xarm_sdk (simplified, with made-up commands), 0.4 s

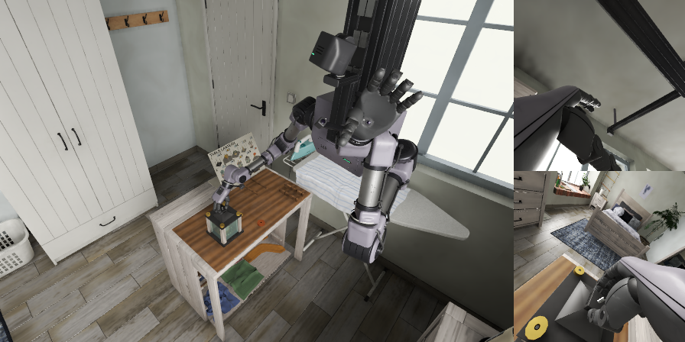R 386 -437 204, 0 1 -100, 98 18 0, 26, tips 14 25 124, 22 66 125, 5 66 124, -12 43 56, -28 40 51. L 512 331 1127, 86 44 25, 36 -18 -91, 96, tips 15 12 123, 26 -105 124, 5 -106 125, -16 -106 122, -40 -102 103. Base. Camera 897 563 1322, -47 -64 -61, -80 60 0
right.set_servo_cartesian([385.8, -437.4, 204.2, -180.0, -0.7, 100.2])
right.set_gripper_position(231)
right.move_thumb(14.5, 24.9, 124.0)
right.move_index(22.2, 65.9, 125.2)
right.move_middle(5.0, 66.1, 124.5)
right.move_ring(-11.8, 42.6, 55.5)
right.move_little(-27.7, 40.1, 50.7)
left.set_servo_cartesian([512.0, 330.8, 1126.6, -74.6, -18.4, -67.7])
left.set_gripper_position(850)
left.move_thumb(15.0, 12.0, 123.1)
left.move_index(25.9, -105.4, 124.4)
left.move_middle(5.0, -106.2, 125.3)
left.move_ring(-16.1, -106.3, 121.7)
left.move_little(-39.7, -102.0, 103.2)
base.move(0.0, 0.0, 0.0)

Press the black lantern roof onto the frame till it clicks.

right.set_servo_cartesian([385.1, -437.9, 192.4, -179.9, -0.7, 100.2])
right.set_gripper_position(100)
right.move_thumb(17.7, 52.7, 114.5)
right.move_index(21.3, 51.0, 120.6)
right.move_middle(5.0, 54.5, 119.7)
right.move_ring(-11.6, 42.2, 55.7)
right.move_little(-27.3, 39.4, 51.2)
left.set_servo_cartesian([512.0, 330.9, 1126.7, -74.6, -18.4, -67.7])
